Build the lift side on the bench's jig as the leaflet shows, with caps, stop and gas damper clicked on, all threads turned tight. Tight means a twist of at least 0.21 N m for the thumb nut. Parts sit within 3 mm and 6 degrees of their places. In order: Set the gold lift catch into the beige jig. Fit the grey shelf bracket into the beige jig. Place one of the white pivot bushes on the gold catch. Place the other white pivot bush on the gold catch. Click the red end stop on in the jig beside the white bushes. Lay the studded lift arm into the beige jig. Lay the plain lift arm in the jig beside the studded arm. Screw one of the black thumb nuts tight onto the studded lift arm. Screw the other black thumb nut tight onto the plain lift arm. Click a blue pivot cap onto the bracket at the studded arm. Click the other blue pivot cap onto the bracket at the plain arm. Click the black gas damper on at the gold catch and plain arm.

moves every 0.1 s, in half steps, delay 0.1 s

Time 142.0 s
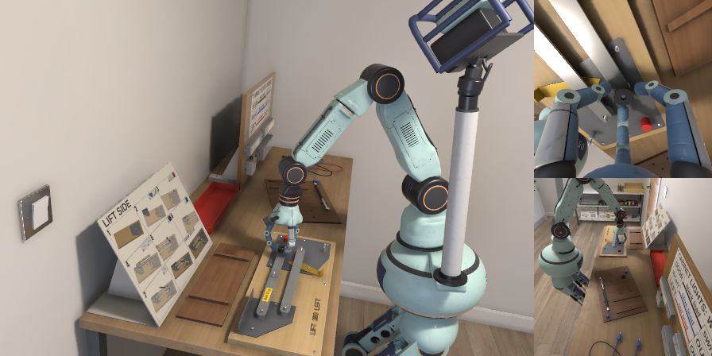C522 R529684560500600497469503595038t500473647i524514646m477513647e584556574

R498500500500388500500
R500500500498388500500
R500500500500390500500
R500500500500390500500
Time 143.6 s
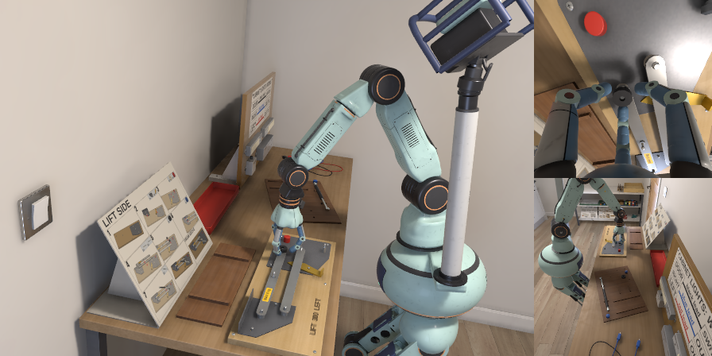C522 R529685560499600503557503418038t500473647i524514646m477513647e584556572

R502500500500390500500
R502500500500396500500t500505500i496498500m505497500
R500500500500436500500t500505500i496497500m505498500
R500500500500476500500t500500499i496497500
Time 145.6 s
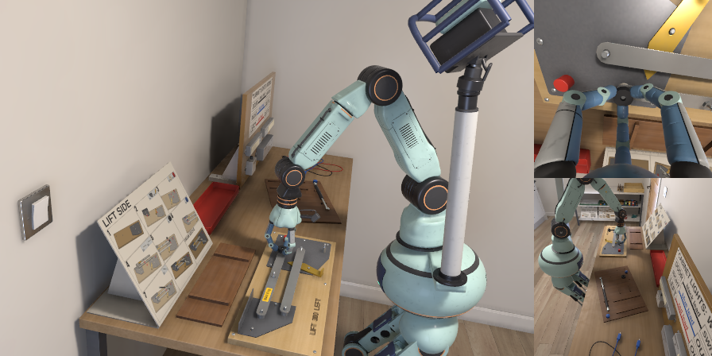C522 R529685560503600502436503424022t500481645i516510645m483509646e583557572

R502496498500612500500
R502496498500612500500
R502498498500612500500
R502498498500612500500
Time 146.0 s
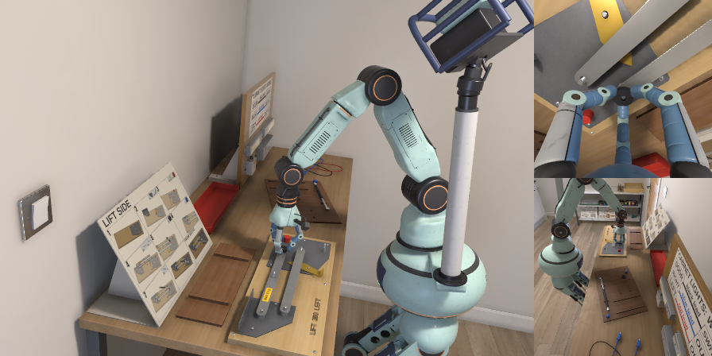C522 R529685560503600500400503496022t500481645i516511645m484510646e583557573

R502496498500614502500t500518491i477485485m525486483
R502496498500612502500
R502496500498612500500
R500496500498612500500
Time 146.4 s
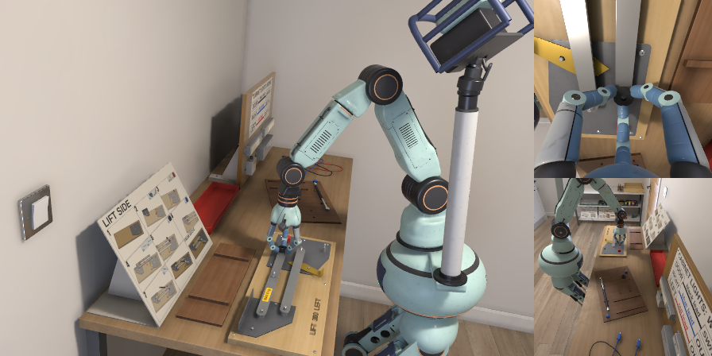C522 R529685560502600498423503564022t500481645i517510645m484510646e584557574

R500496498500612500500
R500496498502612500500
R500496498500612500500
R500496500500612502500
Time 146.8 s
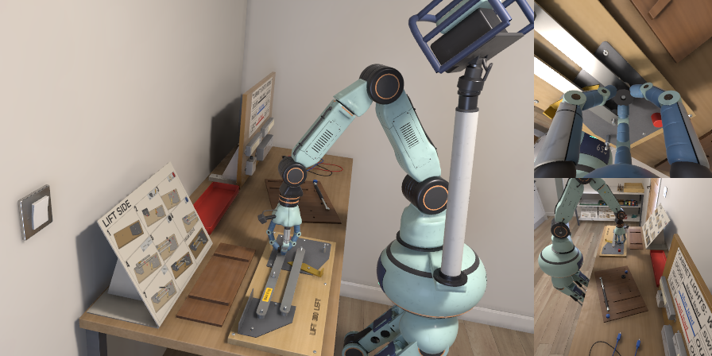C522 R529685560499600497507503600022t500481646i517510646m484510646e584556574

R500496500500612502500
R500496500500612500500
R500496502500604500500t500514493i481490489m519489489
R500496502500562500500t500505498i493496497m507496497
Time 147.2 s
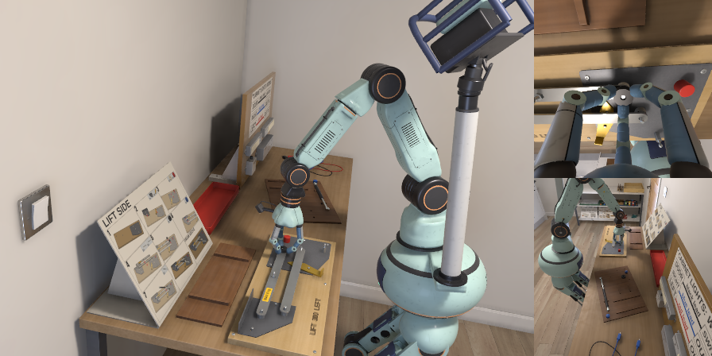C522 R529685560497600498579504562022t500481646i517509646m484510646e585556573

R502496500500510500500t500499500i501500500m499501500
R502496500500456500500t500497500i503501500m498502500
R500498500500418500500t500496500i504502500m497503500
R500500502500400500500t500494500i506503500m495504500
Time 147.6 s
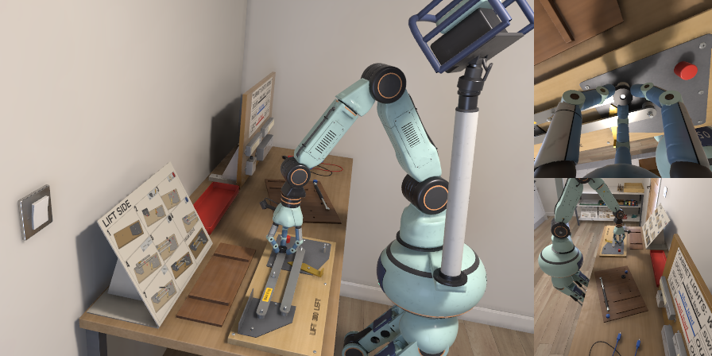C522 R529685560496600499586504551027t500478646i519511646m482510646e586555573

R500500502500398498500i506503500m495502500
R500500500500398498500t500498500i503502500
R500502500500398500500
R500502500500396500500
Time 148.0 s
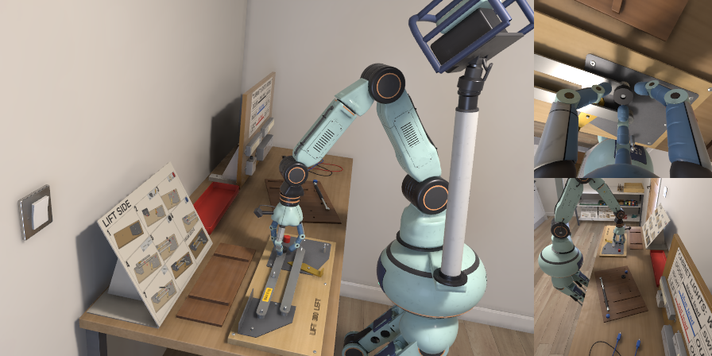C522 R529684560499600497528503596039t500473646i525514646m477513646e585556574

R500500500500398500500
R500500500500398500500
R500500500500398500500
R498500500500398500500
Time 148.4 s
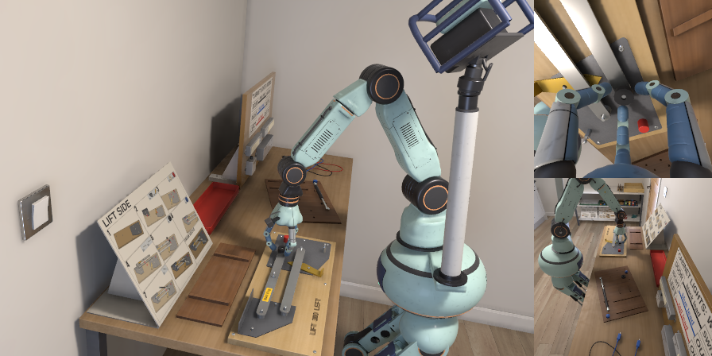C522 R529685560501600497453503588039t500473646i525514646m477513646e584556574

R498500500500396500500
R500500500500398500500
R502500500500398498500
R500500500500398498500
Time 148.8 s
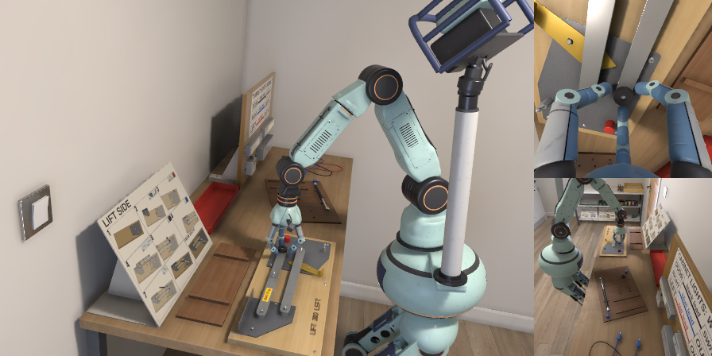C522 R529685560502600498405503531039t500473646i525514646m477513646e583557573

R500500500500398500500
R500500500500398500500
R500500498500398500500
R500500498500398500500
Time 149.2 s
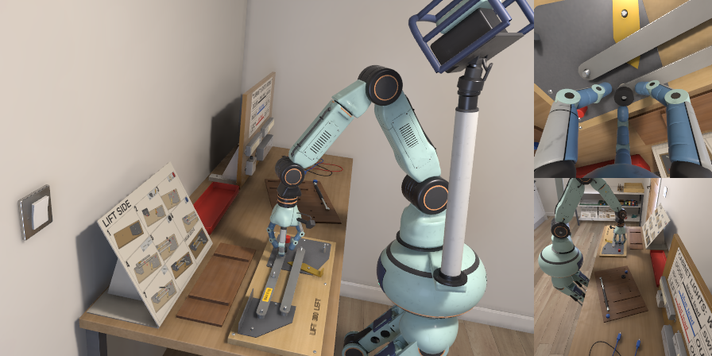C522 R529685560503600501410503457039t500473646i525514646m477513646e583557573

R500500500500396500500t500505500i496498500m504498500
R500500500500398498500i491495500
R500500500500406498500
R500500500500440500500t500505500i497498500m504498500
